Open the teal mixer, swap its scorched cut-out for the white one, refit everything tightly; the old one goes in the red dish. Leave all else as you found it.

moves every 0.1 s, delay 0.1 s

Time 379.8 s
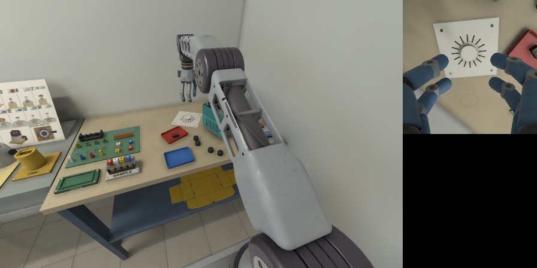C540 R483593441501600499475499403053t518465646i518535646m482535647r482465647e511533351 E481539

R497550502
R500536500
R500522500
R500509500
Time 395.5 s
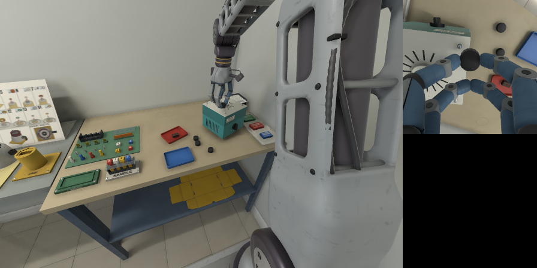C540 R521576397500600499441500419021t518482646i518519647m482506642r482495642e533483307 E481539

R500500499501463500500
R500500500500478500500
R500500500500490500500
hold
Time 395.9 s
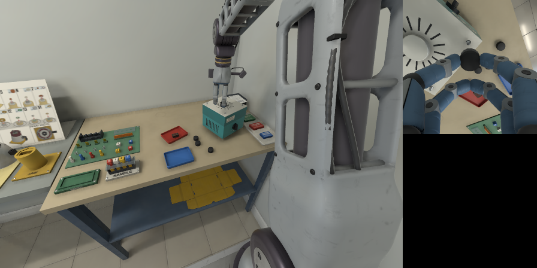C540 R521576396500600499485499401021t518482646i518519647m482506642r482495642e533483307 E481539

hold
hold
R505507500
R510515500
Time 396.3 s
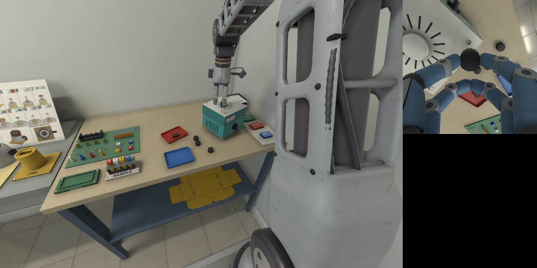C540 R521576396500600500486500401021t518482646i518519647m482506642r482495642e533483307 E481539

R509517500
R504513500
R501509500
R500507500
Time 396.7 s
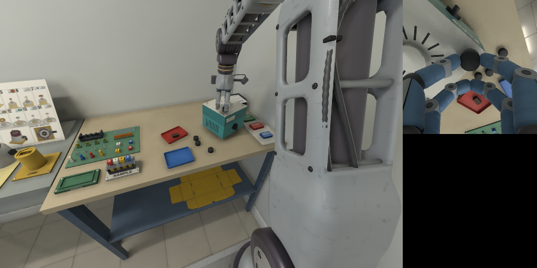C540 R524582396500600500485500401021t518482646i518519647m482506642r482495642e534484308 E481539

R500505500
R500505500
R500504500
R500503500
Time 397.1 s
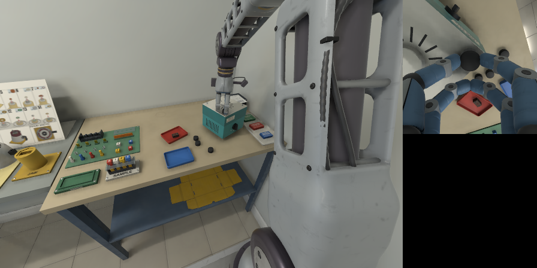C540 R524585396500600500485500401021t518482646i518519647m482506642r482495642e534484309 E481539

hold
hold
R500501502500514500500
R501501505500531500500
R503501506500545500500
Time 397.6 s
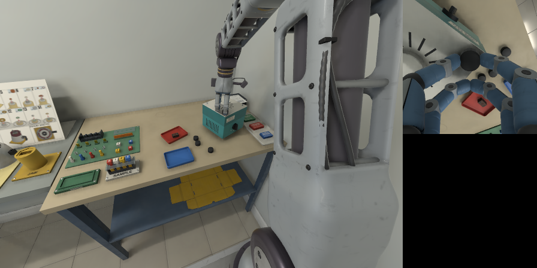C540 R524585397500600500471500404021t518482646i518519647m482506642r482495642e534485310 E481539

R505501506501554500500
R506501506501559500500
R507501505500560500500
R508501503500560500500
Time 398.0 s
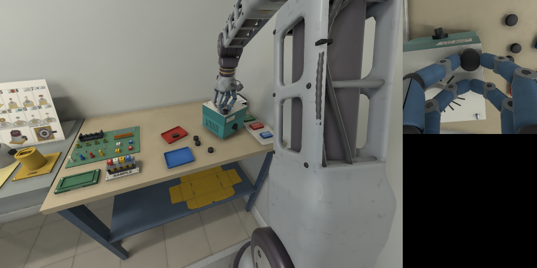C540 R527585399500600500411500454021t518482646i518519647m482506642r482495642e535485311 E481539

R509501501500560500500
R509501499500559500500
R508501497500559500500
R507501495500560500500
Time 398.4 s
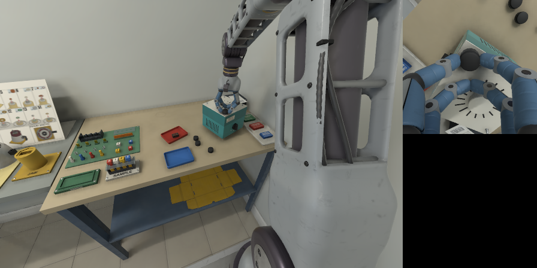C540 R530585399500600500408500539021t518482646i518519647m482506642r482495642e536486312 E481539

R506501494500560500500
R504501493500560500500
R503501492500560499500
R501501491500559499500
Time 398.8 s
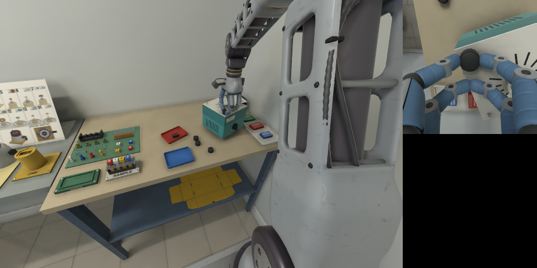C540 R533585397499600500472500596021t518482646i518519647m482506642r482495642e537484310 E481539

R499501491500559500500
R497501492500560500500
R495501492500560500500
R494501494500560500500
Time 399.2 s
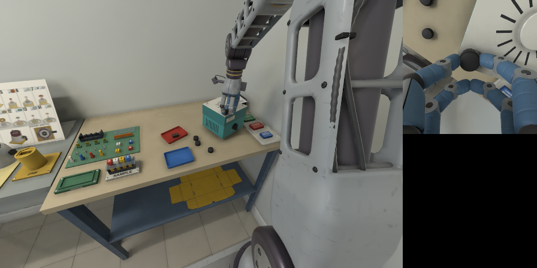C540 R532585393500600500557500582021t518482646i518519647m482506642r482495642e537483307 E481539

R493501495499560500500
R492501497499559500500
R491500499500559500500
R491499501500560500500
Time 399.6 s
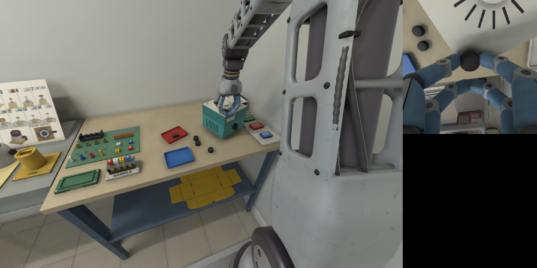C540 R529585391500600500600500509021t518482646i518519647m482506642r482495642e536482305 E481539

R491499503500560500500
R492498505500559500500
R494498506500558500500
R496498506500550501500
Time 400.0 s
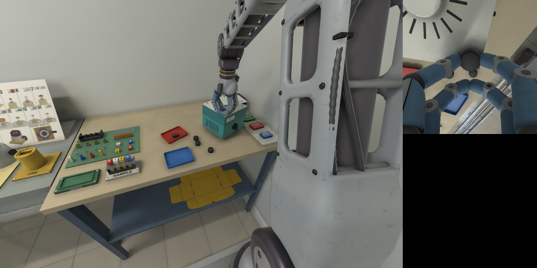C540 R525585393500600500570500429021t518482646i518519647m482506642r482495642e535483306 E481539

R497498505500538500500
R498498503500521500500
hold
R500498500501501500500
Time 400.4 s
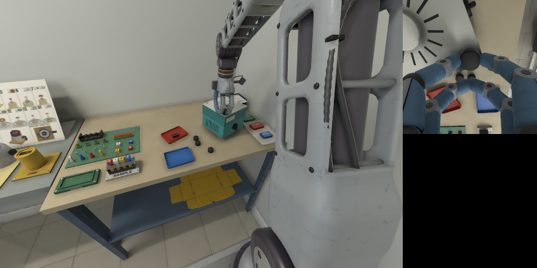C540 R524585394500600500531500405021t518482646i518519647m482506642r482495642e534484308 E481539

hold
R500498500500500500500
hold
hold
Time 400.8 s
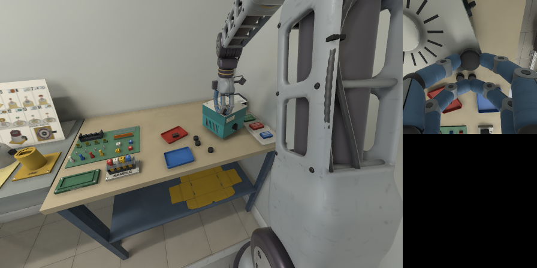C540 R524585394500600500530500405021t518482646i518519647m482506642r482495642e534483308 E481539

R500500500
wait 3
R500500500
hold
hold
Rm500489494r500511494
Rt500517493i500474488m500490495r500510495
R500499500t500508498i500487496m500496498r500504498
R499498499500499500500t500499500i500500501m500502500r500498500
R500498498500489500500i500501500m500503500r500497500
R501499496500476500500t500500499
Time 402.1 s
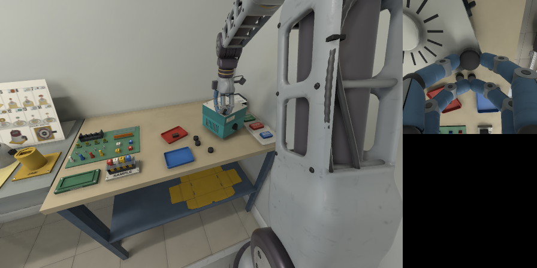C540 R524584394500600500533500406024t519480647i518521648m482507642r482493642e534483308 E481539

R503500495500462500500t500500499i500500499
R505500494501449500500t500499499i500501499m500502500r500498500
R507500494501443500500t500495500i500505500m500506501r500494501
R508500495500441500500t500495500m500511503r500489503
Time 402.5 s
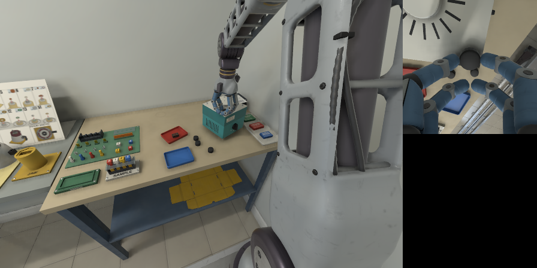C540 R526584392500600500582500443026t519479646i518522647m482509642r482491642e535482306 E481539

R509501498500440500500t500497501i500502500m500512504r500488504
R510500500500440500500m500509503r500491503
R509500502500441500500m500505502r500495502
R508501504500441500500t500501500m500503501r500497501
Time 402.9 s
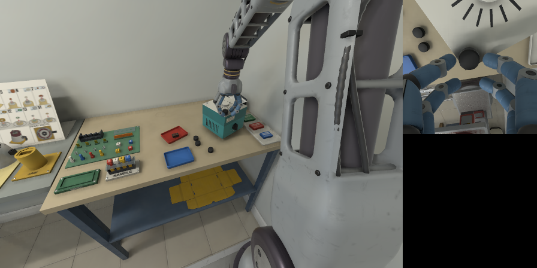C540 R530584391500600500596500527033t519475647i518525647m482522646r482479646e536482305 E481539

R507501505500441500500
R506500507500441500500
R504500508500440500500
R503500509500440500500
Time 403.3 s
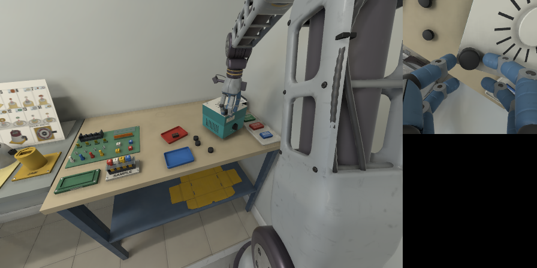C540 R533585394500600500541500591032t519476647i518525647m482523647r482477646e537483307 E481539

R501500509501441500500
R498501509500441500500
R496501509500441500500
R494500508500441500500
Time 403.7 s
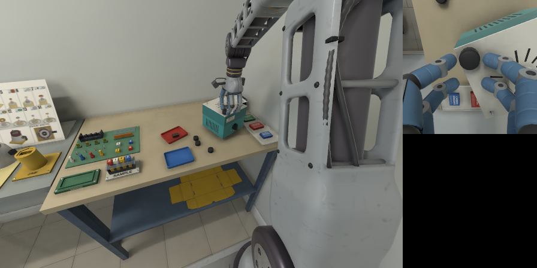C540 R533585398500600500456500590032t519476647i518525647m482524647r482477646e537484310 E481539

R493500505500440500500
R492501504500440500500
R492500503500441500500
R491500501500441500500
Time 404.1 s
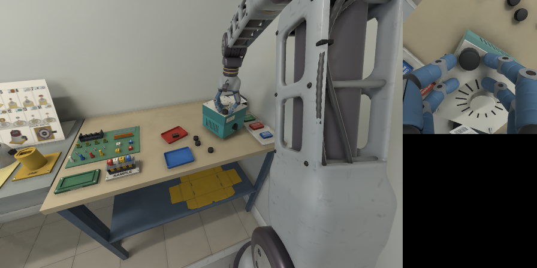C540 R530585400500600500403500523032t519476647i518525647m482524647r482477646e536486312 E481539

R491500499500441500500
R491500497500441501500
R492500495500441501500
R494500493501441500500
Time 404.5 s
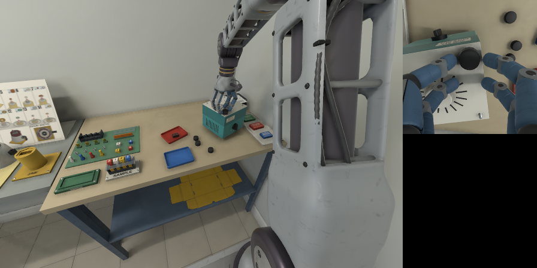C540 R526585399500600499420499440032t519476647i518525647m482524647r482477646e535486312 E481539

R496500493501446500500
R497500494500456500500
R498501496500472500500
R500500498500488500500
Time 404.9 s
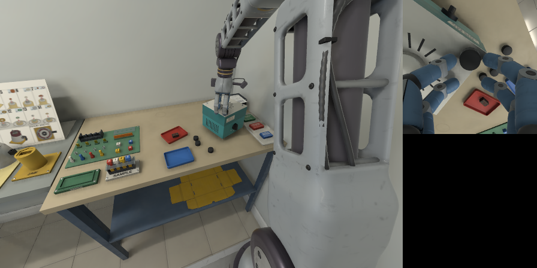C540 R524585397500600500480500402032t519476647i518525647m482524647r482477646e534485310 E481539

R500500499
R500500500
Rt500501500i500499500
R500500500500501500500t500504500i500495500m500496500r500504500
R500500500500502500500t500506500i500494500m500495500r500505500
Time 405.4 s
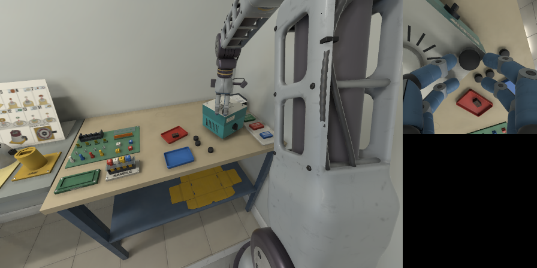C540 R524585396500600500486500401032t519476647i518525647m482524647r482477646e534484309 E481539

R500500500500502500500t500506500i500494500m500495500r500505500
R500500501500502500500t500500499i500494500m500495500r500505500
R501500502500511500500t500500499i500499499m500495500r500505500
R502500503500524500500t500509497i500489496m500491497r500508497
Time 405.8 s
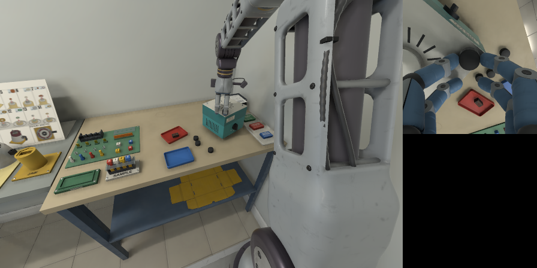C540 R524585396500600500483500401025t519480647i518520648m482518647r482482647e534484309 E481539

R503500505500539500500t500516495i500480492m500484493r500516493
R504500507500551500500t500520493i500473488m500480490r500520490
R506500507500557500500
R507501505500559500500i500473488
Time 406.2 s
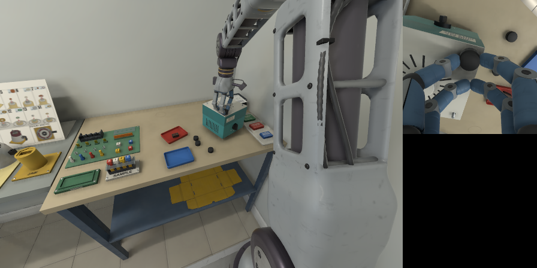C540 R525585398500600500435500424021t518482646i518519647m482506642r482494642e534485311 E481539

R508501503500559500500r500511495
R509501502500559500500m500489495
R509501500500559500500
R508500498500559500500
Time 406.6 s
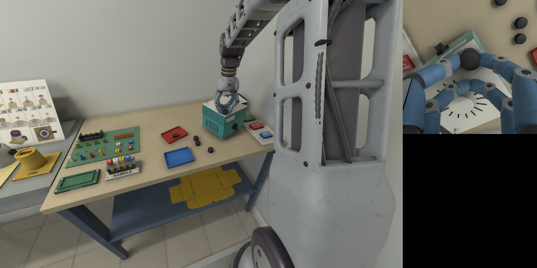C540 R529585400500600500401500512021t518482647i518519647m482506642r482494642e536486312 E481539

R508500496500559500500
R507501494500559500500
R506501493500560500500
R504501492500560500500
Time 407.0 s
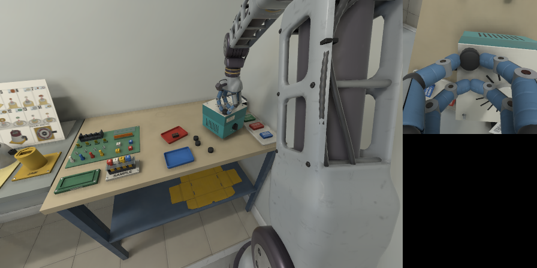C540 R532585398500600500437500577021t518482647i518519647m482506642r482494642e537485311 E481539

R502501491500559500500
R500501491500559500500
R498501491500559500500
R496501492500559500500
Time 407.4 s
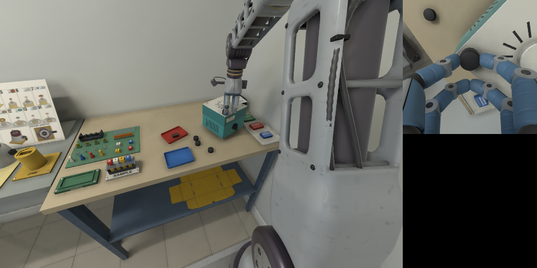C540 R533585395500600500520500598021t518482647i518519647m482506642r482494642e537483308 E481539

R495501493500559500500
R493501494500559499500
R492501496499560499500
R492501498499560500500
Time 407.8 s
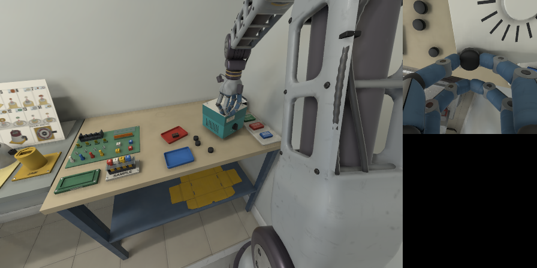C540 R531585392500600500588500548021t518482647i518519647m482506642r482494642e536482305 E481539

R491501500500559500500
R491501501500559500500
R492501503500559500500
R493501505500559500500
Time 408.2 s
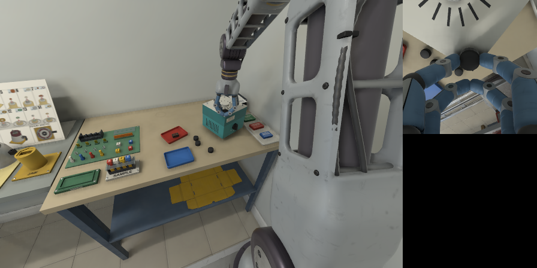C540 R527585391500600500593500463021t518482647i518519647m482506642r482494642e535482305 E481539

R494501506499553500500
R496501505499544500500
R498501503500529500500
R499501501500513500500
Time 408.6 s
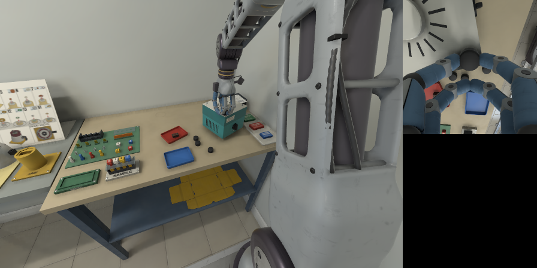C540 R524585394500600500541500409021t518482647i518519647m482506642r482494642e534483307 E481539

hold
hold
R500500500500500500500
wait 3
R500500499500498500500t500515494i500478491m500491496r500509496
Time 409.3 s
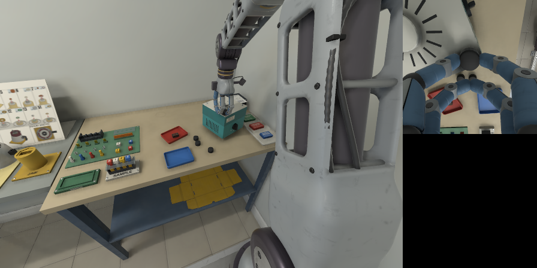C540 R524585394500600500529500404021t518482647i518519647m482506642r482494642e534483307 E481539

R500501499500495500500t500506498i500491497m500496498r500504498
R501501497499484500500t500499500i500501500m500501500r500499500
R502501496499470500500m500501500r500499500
R504501494500456500500i500501500m500501500r500499500
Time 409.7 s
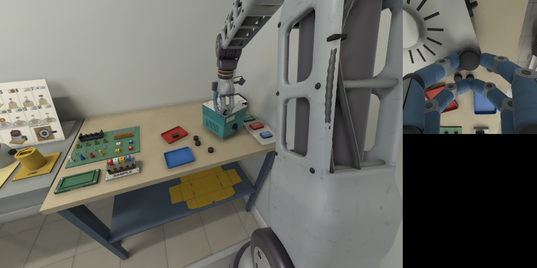C540 R524585394500600500540500408023t519480647i518519647m482506642r482493642e534483307 E481539

R506500494500446500500t500500499
R508500495500442500500t500498500i500502500m500502500r500498500
R508500496500441500500t500495499i500505499m500509501r500491501
R509500498500440500500t500495500i500504500m500512503r500488503
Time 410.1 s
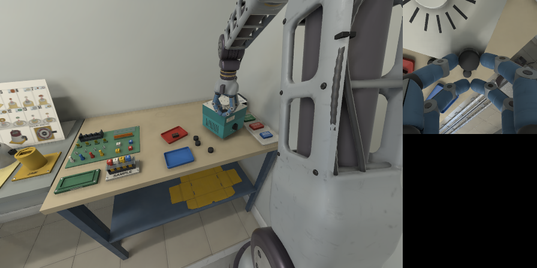C540 R527585391500600500591500459027t519478647i518521647m482508643r482492643e535482305 E481539

R509500501500440500500t500497500i500502500m500512503r500488503
R509500503500441500500t500501500m500508502r500492502
R508500505500441500500i500499500m500505501r500495501
R507500506500441500500m500503501r500497501
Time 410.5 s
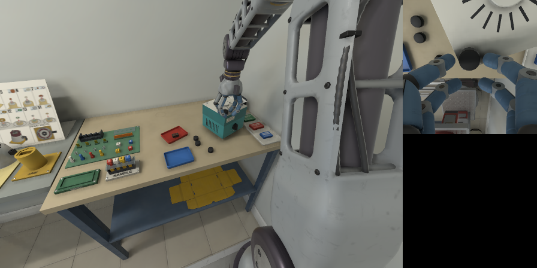C540 R531585391500600500589500545034t519474647i518525647m482521646r482479646e536482305 E481539

R505500508500441500500
R503500509500440500500
R502500509500440500500
R500500509500441500500
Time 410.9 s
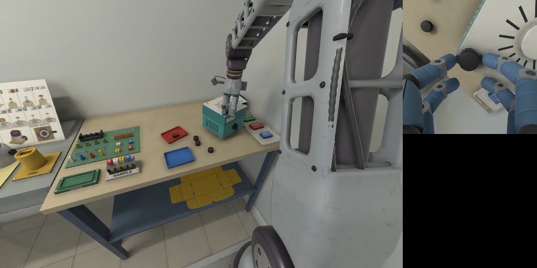C540 R533585395500600500522500598032t519476647i518524647m482523646r482477646e537483308 E481539

R497500509500441500500
R495500508500440500500
R494499507500440500500
R493501505500441500500
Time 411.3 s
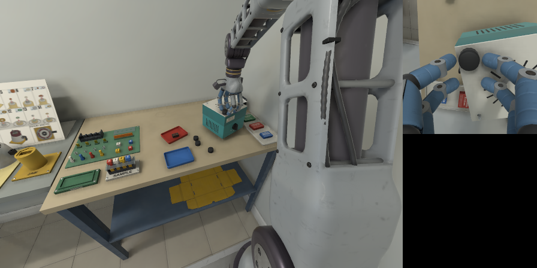C540 R532585398500600500439500579032t519476647i518524647m482523646r482477646e537485311 E481539

R492500504500441500500
R491500502500441500500
R490500500500441500500
R491500498501441500500
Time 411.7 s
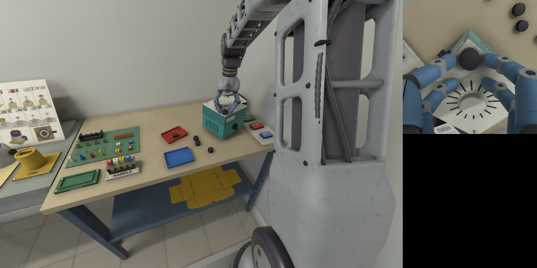C540 R529585400500600500400500503032t519476647i518524647m482523646r482477646e535486312 E481539

R492500496501441500500
R493500494500440500500
R494500493500442500500
R496500493500451500500
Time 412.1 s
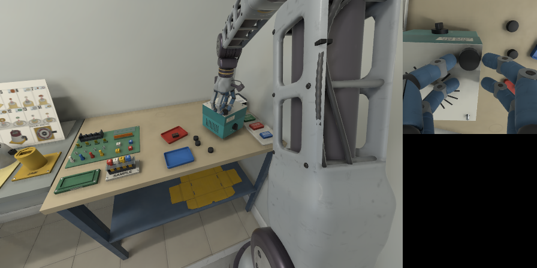C540 R525585398500600500434500425032t519476647i518524647m482523646r482477646e534485311 E481539

R498500494500462500500
R499500497500478500500
hold
hold
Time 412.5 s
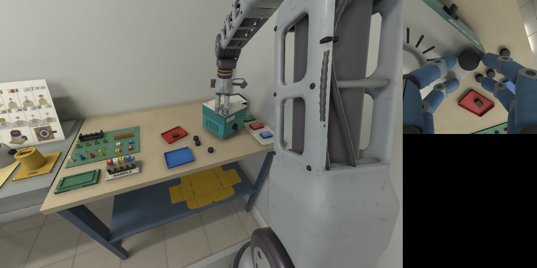C540 R524585396500600500485500401032t519476647i518524647m482523646r482477646e534484309 E481539

hold
R501500500500501500500t500503500i500496500m500497500r500503500
R501500500500502500500t500507500i500495500m500495500r500505500
R500500501500503500500t500505500i500495500
R500500501500505500500t500502500i500495500m500495500r500505500
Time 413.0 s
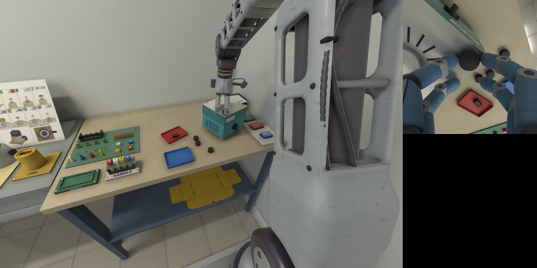C540 R524585396500600500484500401026t519479647i518521647m482521647r482479646e534484309 E481539

R501500502499516500500t500499500i500499500m500495500r500505500
R502500505500530500500t500504499i500494498m500496499r500503499
R503501507500544500500t500512496i500486494m500489495r500511495
R504500507500553500500t500517494i500476490m500481491r500519491
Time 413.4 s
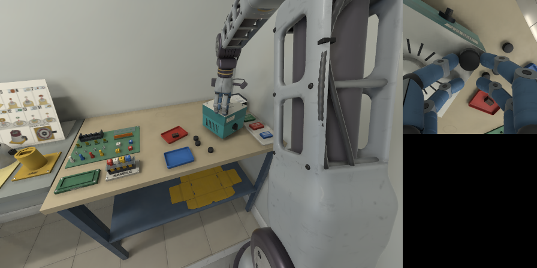C540 R525585397500600500461500408025t519479647i518521647m482516646r482484646e534485310 E481539

R506500506500558500500t500517493i500474489m500481491r500519491
R508500505500559500500t500518492i500473488
R509500503500559500500t500518493i500474489r500512495
R509500501500559500500
